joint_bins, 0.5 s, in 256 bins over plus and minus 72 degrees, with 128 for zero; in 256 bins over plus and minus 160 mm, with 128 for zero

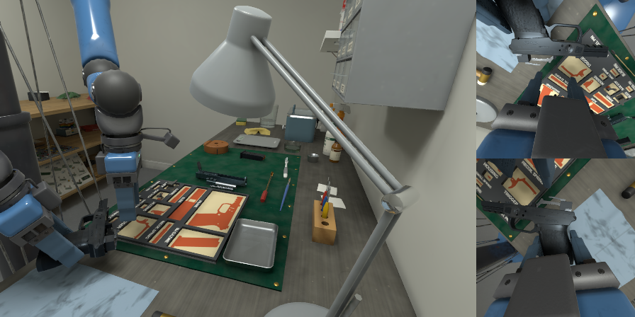R joints 26 -11 108 27 -92 -79, 399 -257 66, 26 38 -89, 82 -57 0, 55. L joints -45 28 69 0 -96 -105, 448 -152 95, 0 0 -100, -49 87 0, 52. Torso joints 845. Base. Camera 765 -539 374, -23 91 -34, 96 26 5

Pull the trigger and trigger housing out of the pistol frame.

128 128 128 128 128 128 124 122 144 99 128 142 147 141 128 128 128 128
